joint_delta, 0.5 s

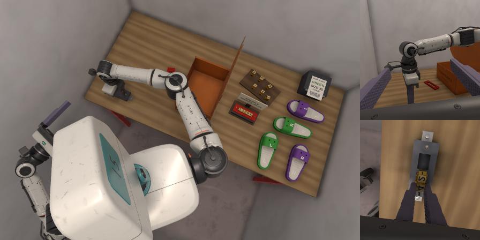R joints 79 1 -90 59 -99 84 11, 528 16 870, 0 -1 -100, 74 -67 1, 17. L joints -16 31 25 135 109 -59 139, 384 166 1122, 51 -86 0, -85 -51 14, 128. Torso joints 399. Base. Camera 54 -131 1940, 22 -8 -97, -33 -95 0

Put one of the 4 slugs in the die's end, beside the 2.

R490497494493495489497483 B500500500
